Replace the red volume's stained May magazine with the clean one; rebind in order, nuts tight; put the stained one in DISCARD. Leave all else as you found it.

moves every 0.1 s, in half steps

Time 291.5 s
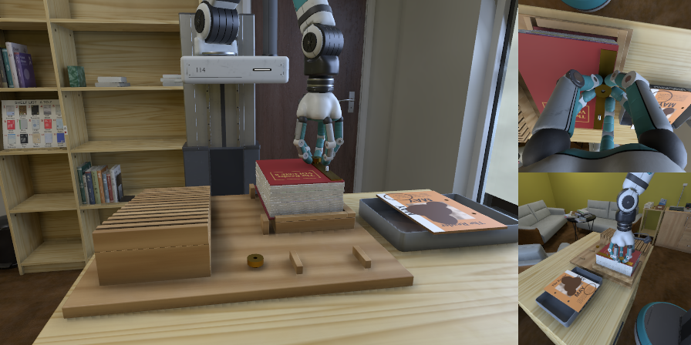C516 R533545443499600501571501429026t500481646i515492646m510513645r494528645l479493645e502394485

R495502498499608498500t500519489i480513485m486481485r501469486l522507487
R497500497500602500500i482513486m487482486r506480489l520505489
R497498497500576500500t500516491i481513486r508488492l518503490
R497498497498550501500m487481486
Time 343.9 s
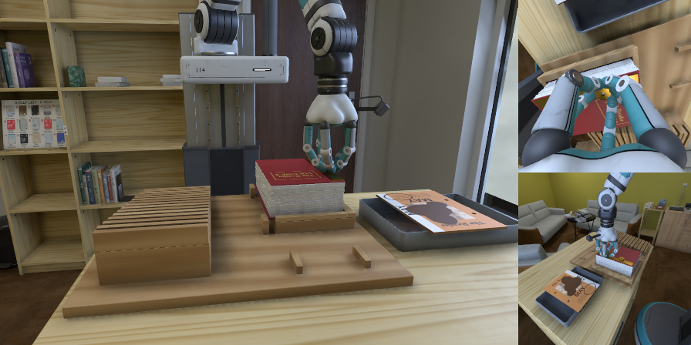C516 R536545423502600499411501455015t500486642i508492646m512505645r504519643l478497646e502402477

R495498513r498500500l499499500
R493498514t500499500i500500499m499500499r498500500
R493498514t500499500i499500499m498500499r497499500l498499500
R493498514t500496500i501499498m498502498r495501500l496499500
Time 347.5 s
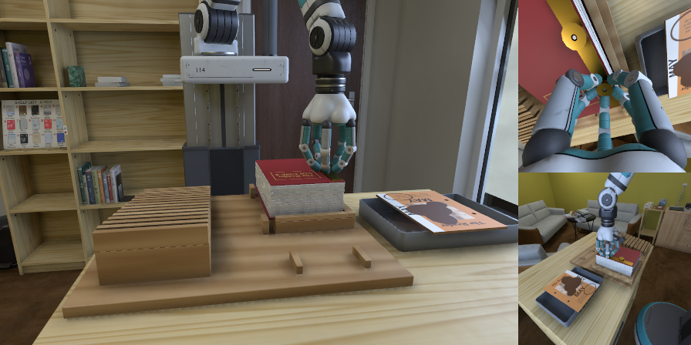C516 R535545423501600500534500406021t500481647i519494647m511515647r489514646l482494647e501401477

Rt500517491i477508486m486481486r513482487l520507487
hold
R498496501500510500500i478506487l519505488
R498496501500524500500i479505488
R498496501500532500500m486483487
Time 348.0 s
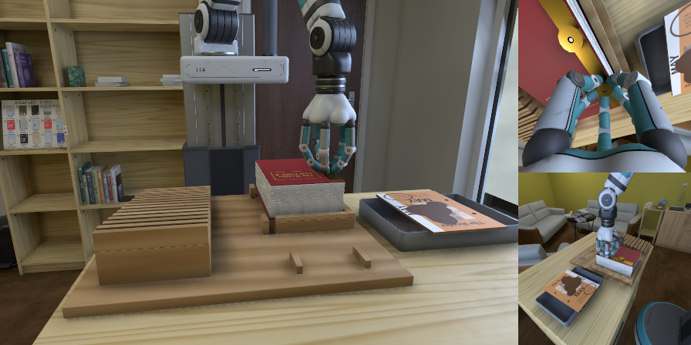C516 R535545423501600500526500403019t500482646i518494646m511513646r490514646l483496646e501402477

R498496501500536500500t500516491i478507486m485482485r513482486l520504487
R499496503500536500500t500519489i475508483m483481483r514480484l523504485
R499496503500536500500t500521488i473509481m481479481r516478482l525505483
R498496501500536500500t500521487i472509480m480478480r516477481l527505482
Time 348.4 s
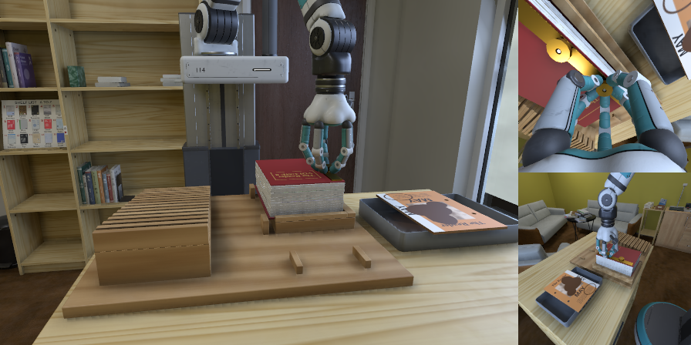C516 R535545423500600500499500400019t500482646i518494646m511513646r490514646l483496646e501402477

R498496501500536500500
R498496501498536501500l527504482
R499496503498536501500
R499496503500536500500
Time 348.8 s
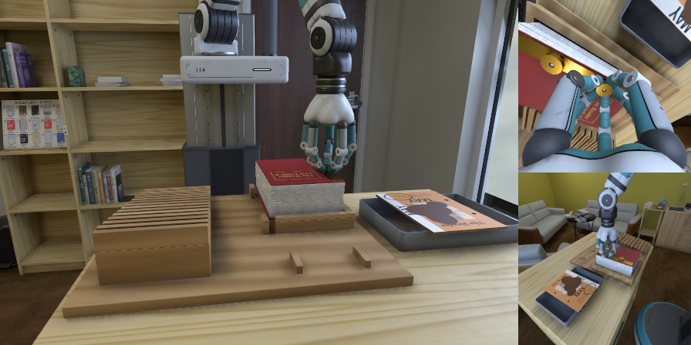C516 R535545423500600500472500404018t500482646i517494646m511513646r490514646l483496646e502402477

R498496501500536500500
R498496501499536498500
R498496501499536498500
R498496501500536500500m479479480l527503482
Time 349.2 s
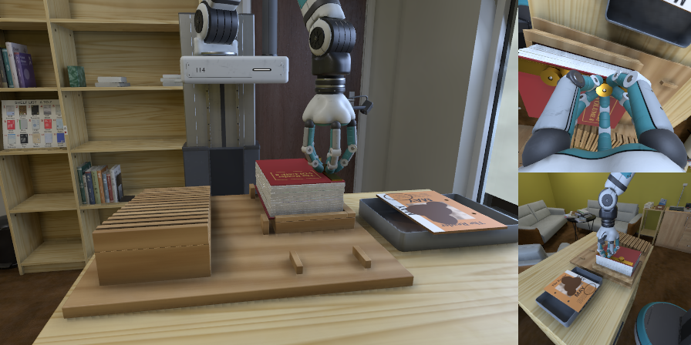C516 R535545423501600500447500415018t500482646i517494646m511513646r490514646l483496646e501402477

R498496501500536500500
R499496503500530500500
R499496503500520500500
R498496501500514500500
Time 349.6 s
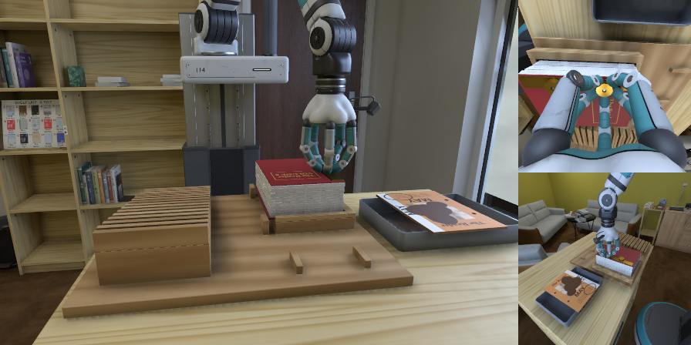C516 R535545423500600500430500428018t500482646i517495646m510513646r490513646l483495646e502402477

R498496501500512500500
R498496501500512500500
R498496501500512500500
R498496501497518499500
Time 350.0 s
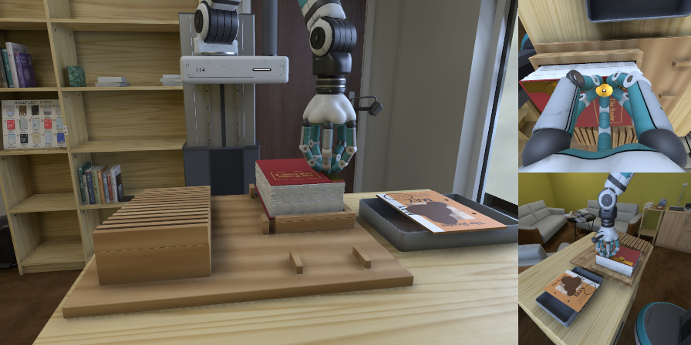C516 R535545423500600500425500434018t500482646i517495646m510513646r490513646l483495646e502402477

R498496501497528499500
R498496501500534500500
R500496500500536500500t500522487m479479480r517478481l527502483
R500496500500536500500
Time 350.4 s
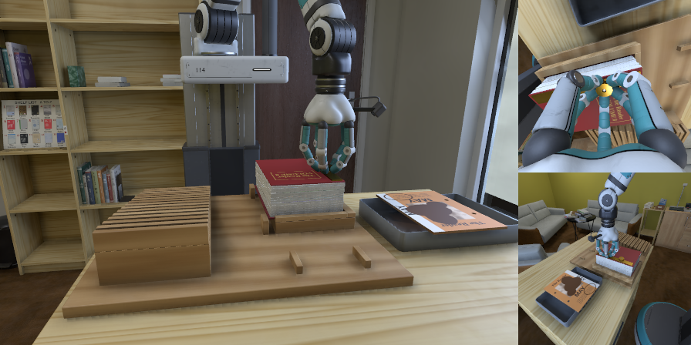C516 R535545423500600500411500454018t500482646i517495646m510513646r490513646l483495646e502402477

R498496501500536500500
R498496501500538500500
R498496501500538500500
R498496501500530500500
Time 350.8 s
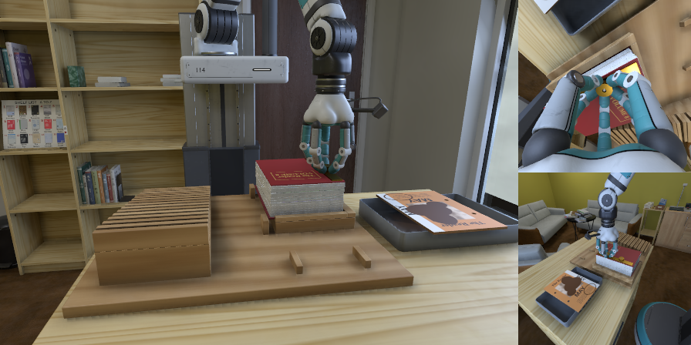C516 R535545423500600500403500476018t500482646i517495646m510513646r490514646l483495646e502402477

R498496501499520498500
R500496500499514498500
R500496500500512500500
R500496500498512501500
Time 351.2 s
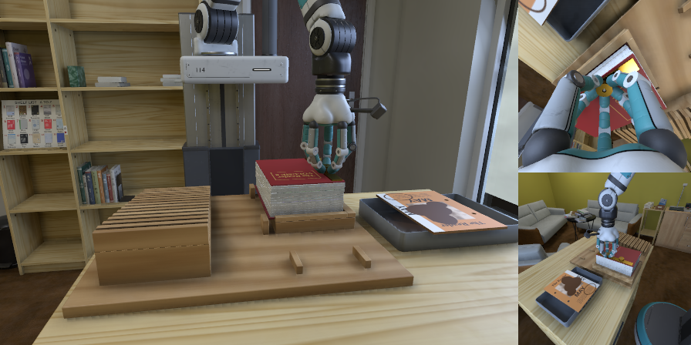C516 R535545423500600500400500491018t500482646i517495646m510513646r490514646l483495646e502402477

R498496501498514501500
R498496501500510500500t500522486i472508481m478480480l527501483
hold
hold
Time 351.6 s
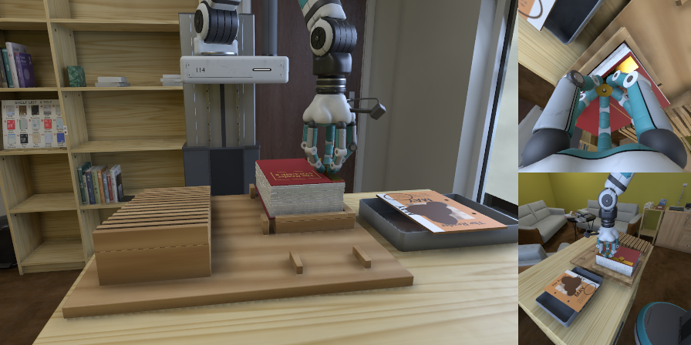C516 R535545423500600500400500498018t500482646i517495646m510514646r490514646l483495646e502402477

R498496501500520500500t500523485i471509479m478479478r518476479l528502481
R498496501500538500500t500524485i470509479m477478478l529502481
R498496501499544498500m477478477r519476478l529502480
R498496501499544498500
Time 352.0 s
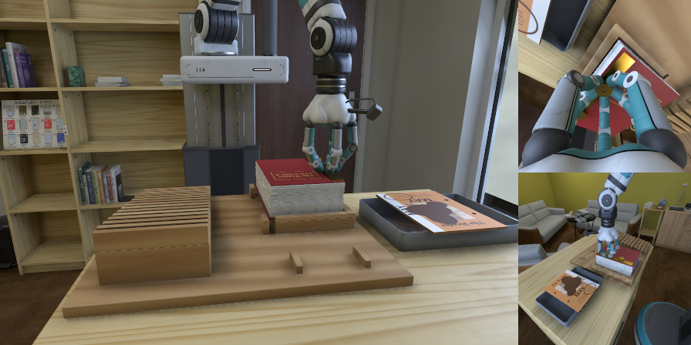C516 R535545423500600500402500520018t500482646i517495646m510514646r490514646l483495646e502402477

R498496501500544500500
R500496500500544500500
R500496500500544500500
R498496501498546501500
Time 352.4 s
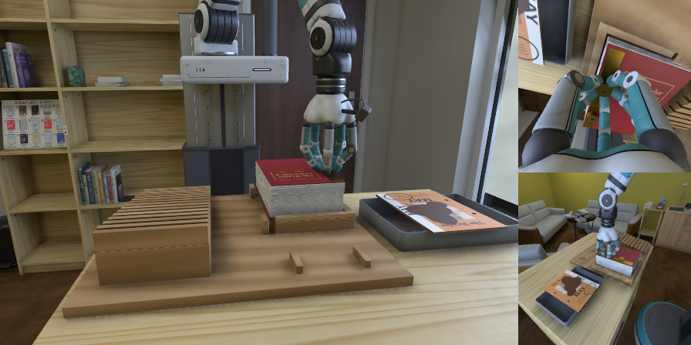C516 R535545423500600500413500550018t500482646i517495646m510514646r490514646l483495646e502402477

R498496501498546501500
R498496501500542500500
R498496501500526500500
hold
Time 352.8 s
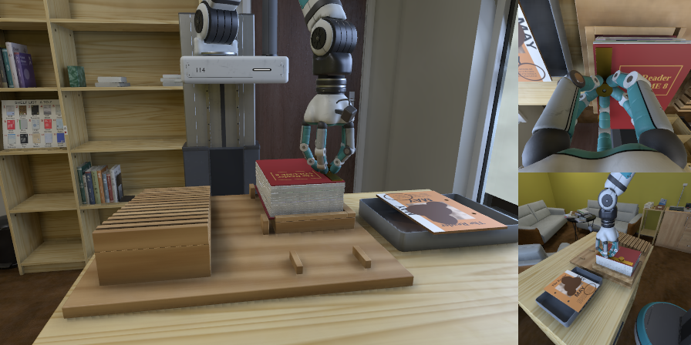C516 R535545424499600500430500572018t500482646i517495646m510514646r490514646l483495646e502402477

hold
Rt500519489i476506485m483482485r515481485l522503487
Rt500507497i491502496m493494496r505493496l508500497
Rt500499500i501500500m500501500r500500501l500499500
R497496499r500500499
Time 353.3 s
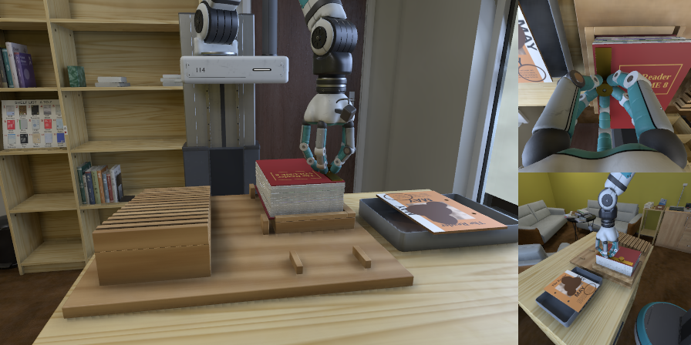C516 R535545423499600500431500572022t500481647i519494647m511515647r489515647l481495647e502402478

Rt500499499m500500499r500500499l500499499
Ri500500499m500500499l500499499
Rt500497499i502499499m501502499r499501499l498499499
Rt500496500i504498499m502503499r498502499l497498499
Rt500497500i503499500
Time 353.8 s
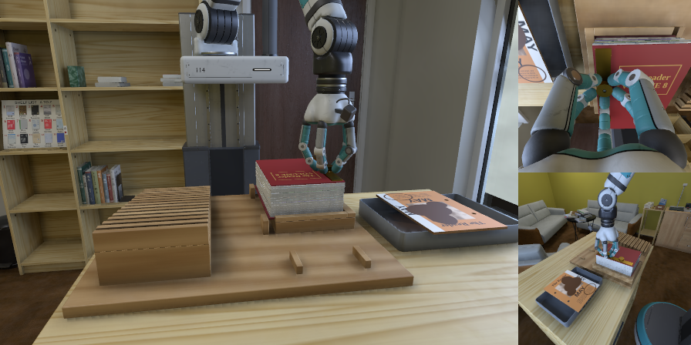C516 R535545423499600500431500572026t500479646i520494646m512517646r488517646l479495646e502402477

Rm501501500l499499500
hold
Rt500500501m501501501r500501501l500500501
Ri500499501
Rt500499501r499501501l500499501
hold
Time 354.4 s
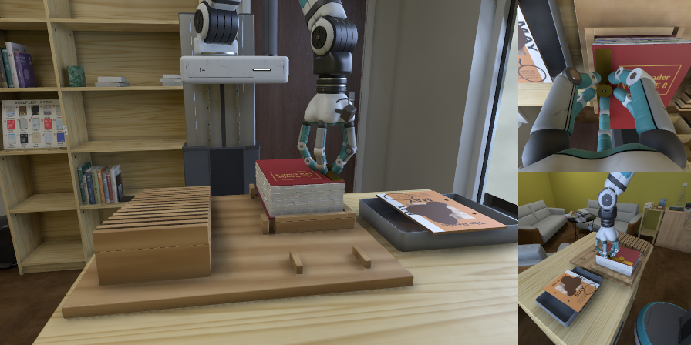C516 R535545423499600500431500572031t500476647i523492647m514519647r486519647l477493647e502402477

R499498503500494500500
R499498503500456500500
R497498503500416500500
R496498502500400500500
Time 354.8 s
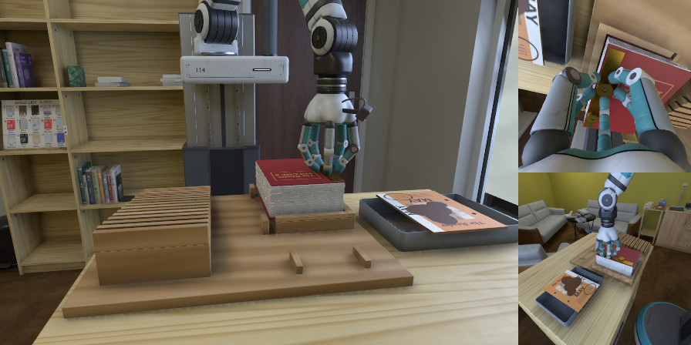C516 R535545423499600500411500546032t500476647i523492647m514519647r486519647l477492647e502402478

R498498501500396500500
R498498501500394500500
R496498502502396499500
R496496502502396499500
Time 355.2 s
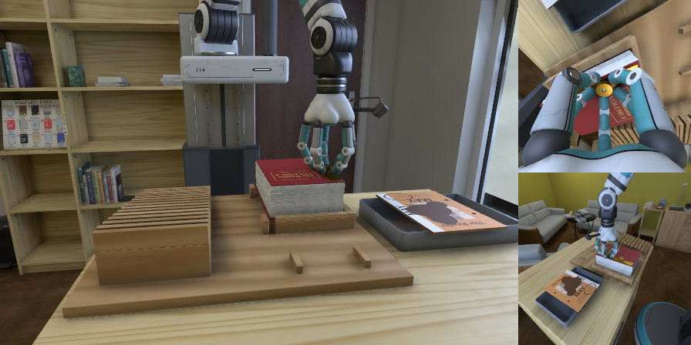C516 R535545423500600500408500461032t500476647i523492647m514519647r486519647l477492647e502402477

R498498501499396498500
R499498503499396498500
R497498503500394500500
R498498501500394500500
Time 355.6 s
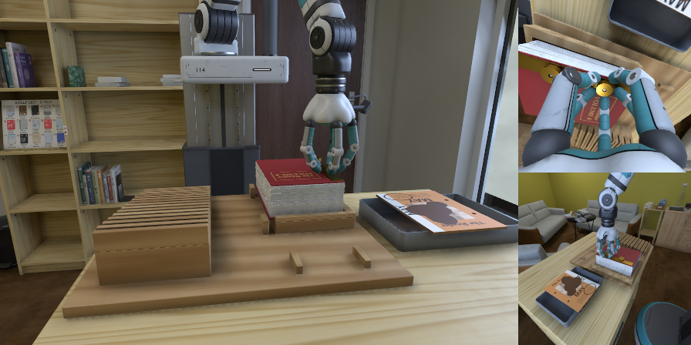C516 R535545423500600500455500411032t500476647i523492647m514519647r486519647l477492647e501401477

R498498501500396500500
R498498501500396500500
R497498503500396500500
R497498503500396500500
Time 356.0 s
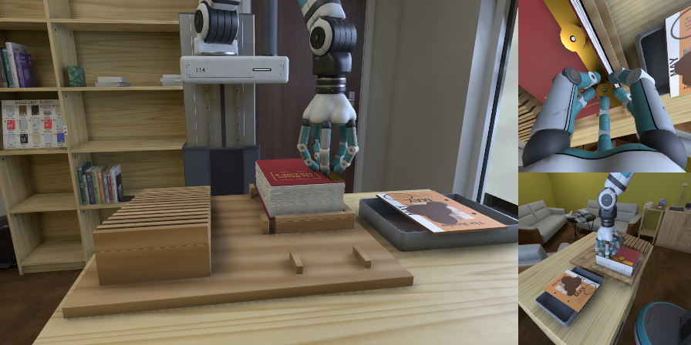C516 R535545423500600500532500405032t500476647i523492647m514519647r486519647l477492647e501402477

R499496503500396500500
R498496501500394500500
R498498501500394500500
R496500502500396500500
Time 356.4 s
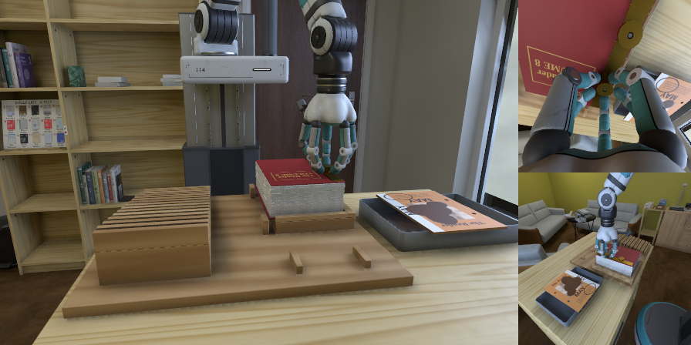C516 R535544423500600501594500466032t500476647i523492647m514519647r486519647l477492647e502402477

R497498503500396500500
R499498503499396498500
R498498501499396498500t500503500i498501500m499499500r501498500l502501500
R496498502500396500500t500506500i495502500m497496500r503496500l505502500
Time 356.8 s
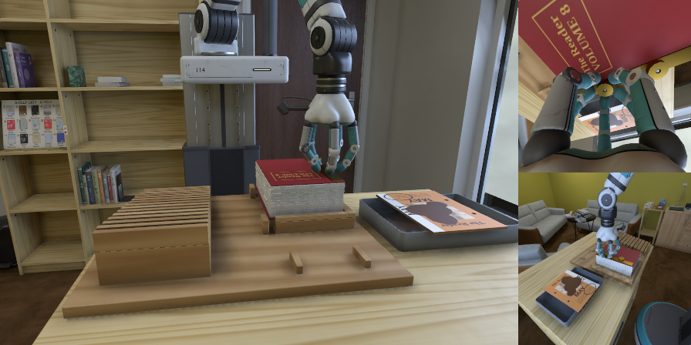C516 R535545423500600500591500542030t500477647i522493647m514519647r486519647l478493647e501402477

R498498501500398500500i495502500
R499498503500430500500t500506500i494502500m497496500r504496500l505502500
Rt500506500i499500500m499499500r504495500l506502500
R498498501500496500500t500504498i494501497m497496498r503496498l505502498
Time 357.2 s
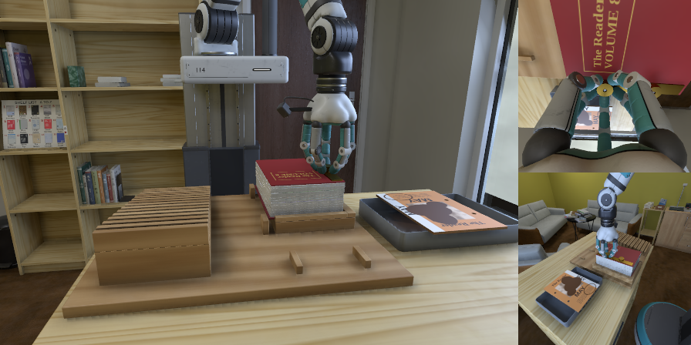C516 R535544423500600501566500575022t500482648i520495648m512517648r488515648l482494648e502402477

Rt500512492i481505489m490485490r511486489l517506489
Rt500517488i474507483m485479484r515480483l523508483
R497498503i475507484m486480485r515481485l522507485
Rt500516491r514483486
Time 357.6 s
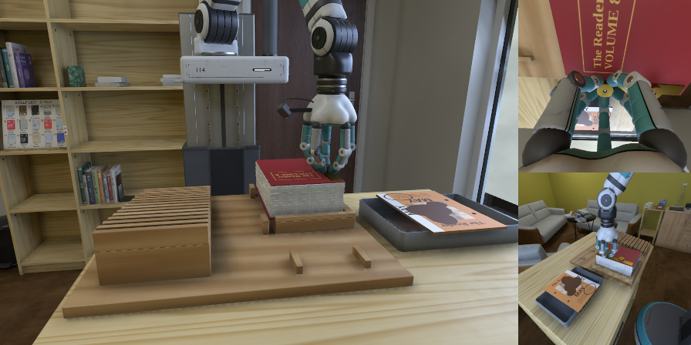C516 R535545423500600501566500575019t500483646i518495647m511515646r489514646l483495646e502402477

R497496503500520500500i476506485m487482486r515483486
R497496503500548500500
R496496502500560500500t500517490i475507484m485481485r515481485l523505485
R496496502500564500500t500519488i473509481m481480482r515478482l526504482
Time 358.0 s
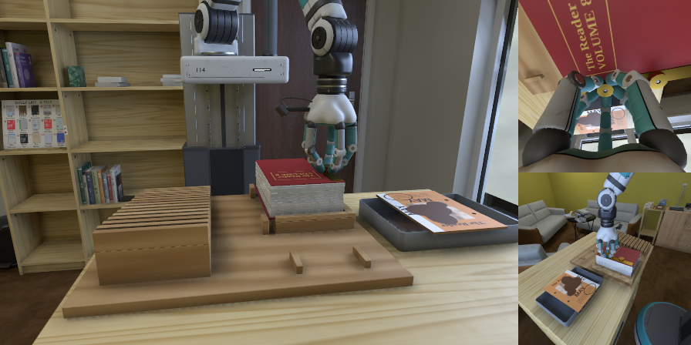C516 R535545423500600501588500548020t500483646i517492647m514512646r492516646l483497646e502402477

R497496503500564500500t500521487i471513479m478479480r514474480l530503480
R497496503500562500500t500522486i471516477m475480479r513472479l530502479
R499496503499550498500i472518477m474481478r511471478
R499496503499534498500m473481478l528504480
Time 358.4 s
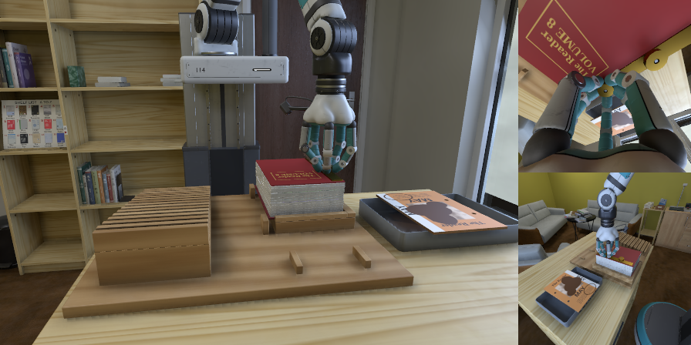C516 R535545423500600501600500510019t500483646i516492646m515512646r493516646l485494645e502402477

R499496503500524500500
R499496503500522500500
R499494503498522501500i472516478m474481478r512471478l527507481
R499494503498524501500
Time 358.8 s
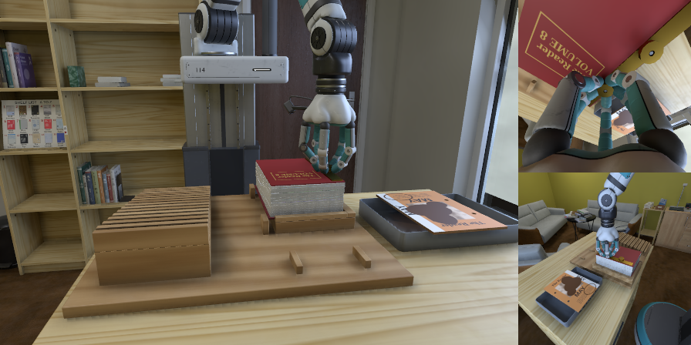C516 R535545423499600500600501494019t500483646i516493646m514512646r492516646l485494645e502402477

R499496503499536498500
R499498503500490500500t501522486i473517478m472482478r511469477l528506480
R499498503500474500500t501522486r509468477l528504480
hold
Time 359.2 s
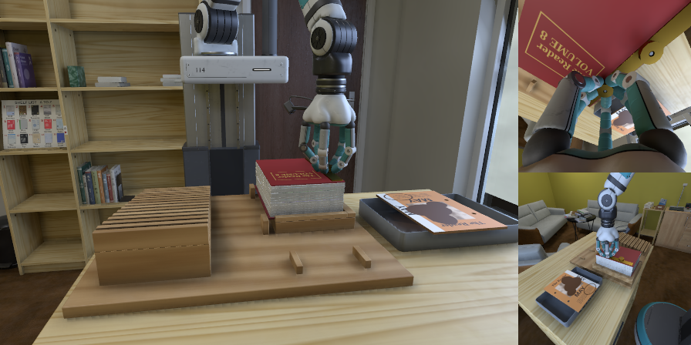C516 R535545423499600500600501496019t500483646i516494646m514513646r492516646l485493645e502402477

hold
Rt501522486i474516479m472482478l528507480
R498498501500506500500t501523485i472517477m471480476r511467475l529508478
R498498501500516500500t501523484m471480475l530509477
R498498501500522500500t501523484m470480475r511467474
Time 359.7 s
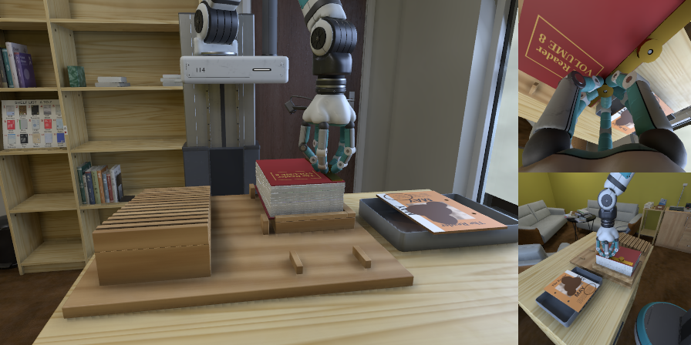C516 R535545423499600500600501490019t500483646i516494646m514512646r492516646l485494645e502402477

R498498501500524500500t502523484r511466474l530508477
R498498501500524500500t502523484m469481475l531506477
R498498501500524500500t502523485m468482475r509465474
R500498500500520500500t502523485i474518478r509464474l532504478
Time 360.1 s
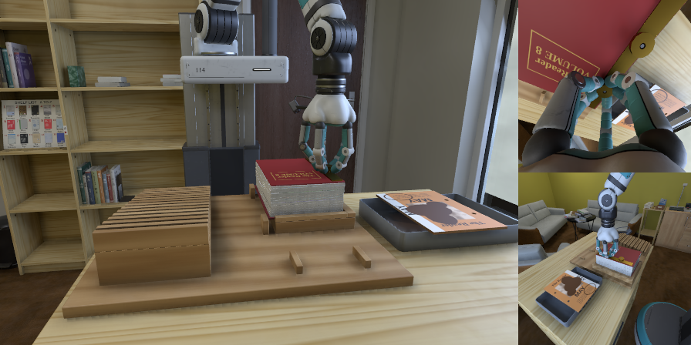C516 R535545424499600501597501475019t500484646i514494645m514511645r492517646l483496646e502402477

Rt502523485m468484475r509463473l533503477
Rt502522485i476519479m468485476r508463473
Rt502522485i477519479l534502476
Rt502522485m467486476r508462473
R498498501500500500500t502522485l535501475
Rt502522485i478519480r507462472
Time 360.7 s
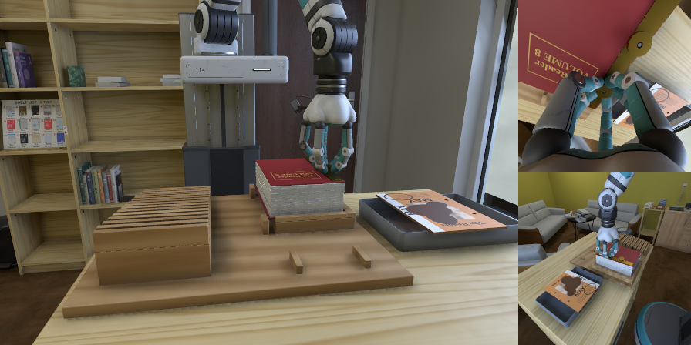C516 R535545424499600500597501474018t500484646i514494645m513511645r492517646l482496646e502402477

Rt502522485m467487476
Rt502522485i479519481r507462472
R498498501500500500500t502522485r507461472
Rt502522485m467487477
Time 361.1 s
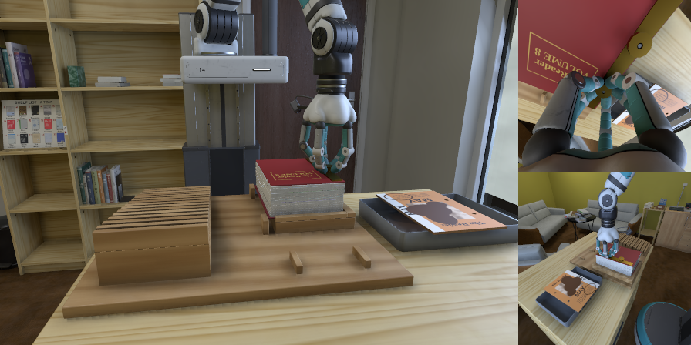C516 R535545424499600500597501476018t500484646i514496645m512511645r491517646l481495646e502402478

Rt502522485
Rt502522485i479518482m468487477
Rt501516491i484512488m477487484r509470480l527504484
Rt500505497i495504497m493496496r502491496l509501496
Rt500499500i500499500m500501500r500500501l501500500
Ri501500500m500501500r499500500l500499500
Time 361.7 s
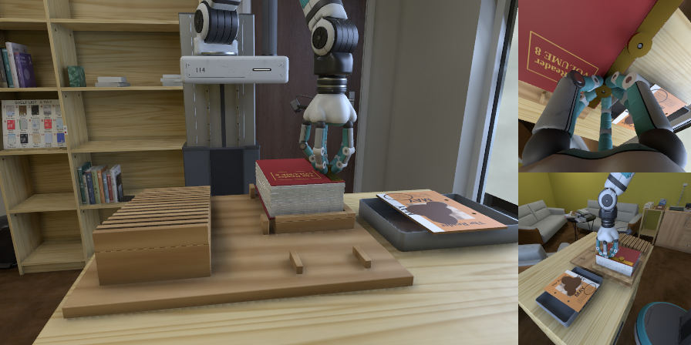C516 R535545424499600500597501476021t500482646i515495646m513511646r491518647l480495647e502402478

Rm499502500r499500500l500499500
R496500502t500500499i500501499r498500499l500499499
Rt500497499i503500499m500503499r496502499l497498499
Rt500493500i508499500m502508500r493504500l494497500
Rt500493500i510498500m502510500r493504500l493497500
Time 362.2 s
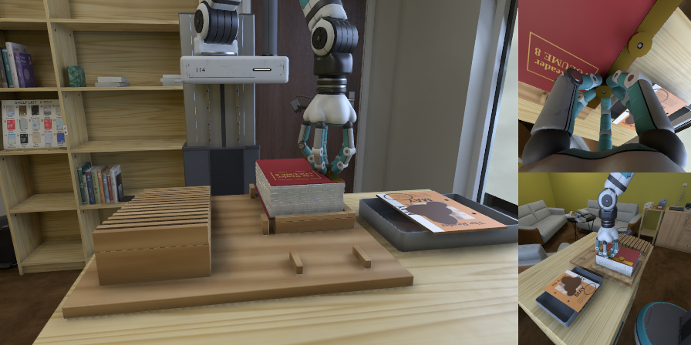C516 R535545424499600500597501475028t500478646i519494645m514515645r488520646l477493646e502402477

Rt500495501i507498501m501507501l497499500
R498492501500502500500i503498501r496502501
R497476499499506498500m500500501l501500500
R496462502499498498500r501499500l501500500
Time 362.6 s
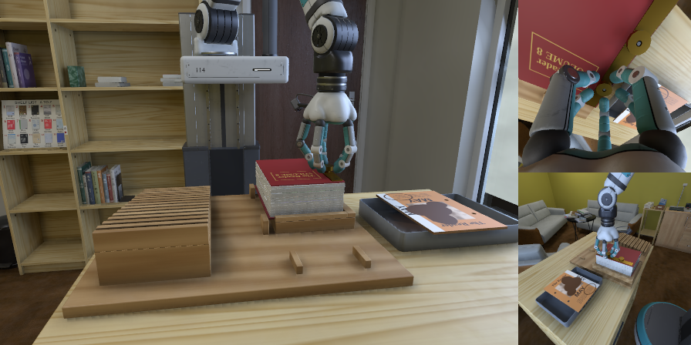C516 R535544424499600501596501474039t500474646i525492646m516522646r483523646l474492646e501401478

R494466516499466498500
R494480531499436498500
R494490540500414500500
R492496545500402500500r501499500
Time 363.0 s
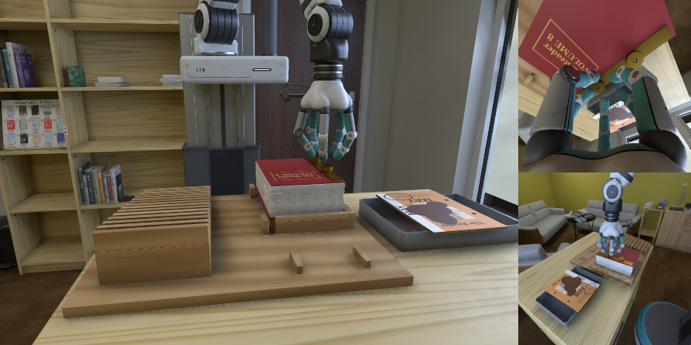C516 R534538429500600500599500515037t500473647i525492646m516521647r484522646l475492646e500395483

R491498548500398500500
R493498547500400500500
R493498547500402500500
R493500543500412500500
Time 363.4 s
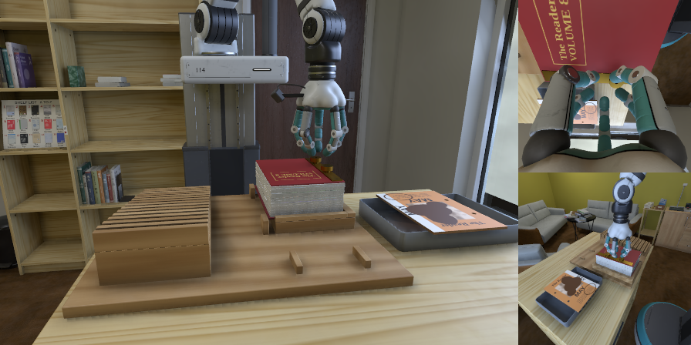C516 R533538438500600500568500573037t500473647i525492646m516521647r484521646l475492646e499391487

R494510529500438500500
R497520517500464500500
R499526507500484500500
R497526503
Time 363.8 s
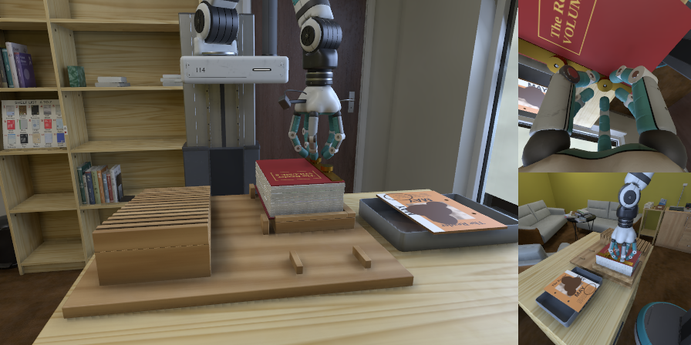C516 R532542443500600500533500594037t500473647i525492646m516521647r484521646l475492646e501393487

R496516502
hold
hold
hold
R496498500
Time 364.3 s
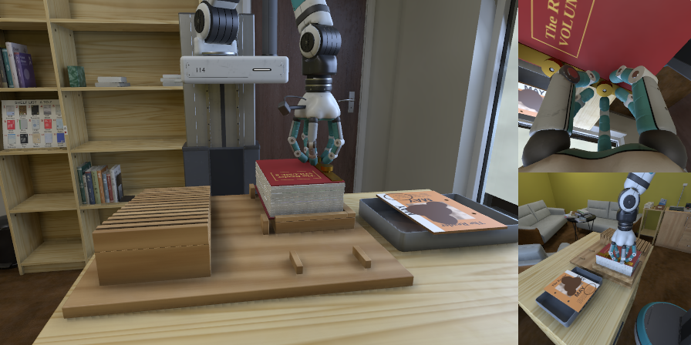C516 R532544443500600500533500594037t500473647i525492646m516521647r484521646l475492646e502394486

Rt500502500i499500500m499498500r501499500l501500500
R496498500t500505500i496501500m497496500r503497500l504501500
Rt500505500m497496500
Rt500505500i496501500m497496500r503496500l504502500
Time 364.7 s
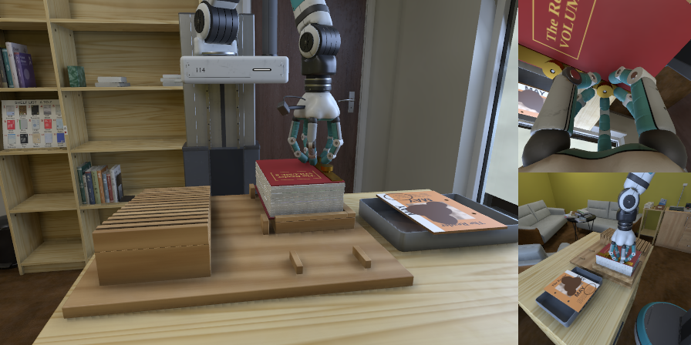C516 R532544443500600500533500594032t500476647i523492646m514519647r486520646l476492646e501394485

Rt500505500i496502500m497496500r503496500l504502500
Rt500505500i496502500m497496500r503496500l504502500
Rt500505500i496502500m499499499r499500500l505501500
Ri496501500l503501500
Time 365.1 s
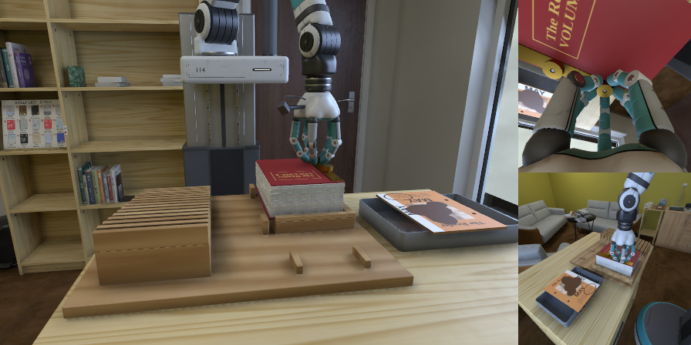C516 R532544443500600500533500594023t500482647i518494646m512516648r488517647l480494647e501394486

Rt500500499i495501500r499501499l500500499
Rt500505498i495501498m495494497r504494497l506502497
Rt500513493i484505490m488484490r512483490l519506490
Rt500518490i479507485m485479485r516479485l525508485
Rr515480486l523508486
Ri479506486
Rm484481485r514480486l522509485
Rt500517490i478506485r515480485
Rt500518489m484480484r515479485l523510484
Ri477506484m483480484r516479484l524510484
Ri476506484m483479483r516478484l524510483
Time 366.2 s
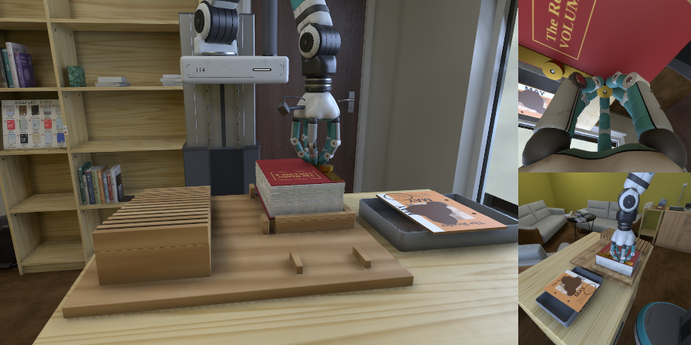C516 R532545443500600500533500594020t500485646i516496646m512514646r488516646l483494646e501394485

R497496503500504500500t500519488i476506483m482479482r516478483l525510482
R497496503500526500500i475506483m482478482l525511482
R498496501500550500500t500520487i475507482r517477482l526511481
R498496501500562500500t500521487i473508481m480477480r517475481l527511480
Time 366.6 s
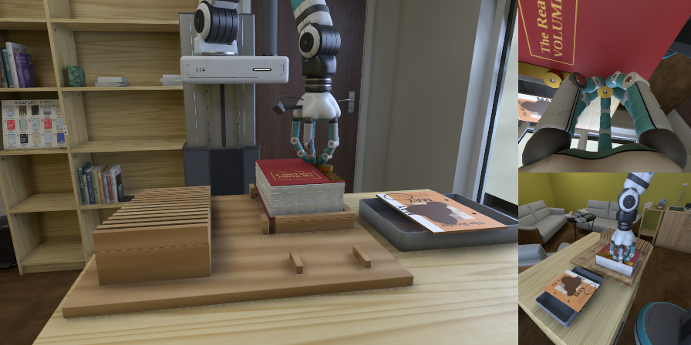C516 R532545443500600500556500583020t500485646i515494646m514513646r491518646l483496646e501394485

R497496503500564500500t500522486i472509479m478477478r517473479l529509479
R497496503500564500500m475478478r514471479l529506480
R499496503500564500500t500520487i477512482m475483481r510472482l528502482
R500496500500564500500t500517490i482514486m475489485r506473485l526498485
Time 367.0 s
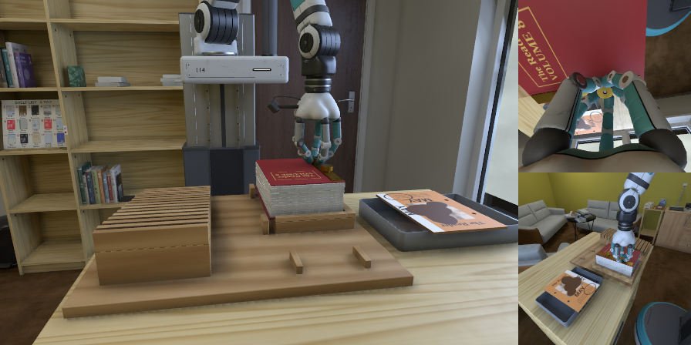C516 R532545443500600500588500548019t500485646i511490644m516507645r496520645l482502645e502394485

R500496500500564500500t500519488i483517485m473490484r504470483l529495482
R500494500499566498500t500521486i482520483m470490482r504466480l533492479
R498498501500500500500t501522485i482522482m468490480r502464478l535488477
Rt501522485i484524483m466492481r498463479l535484479
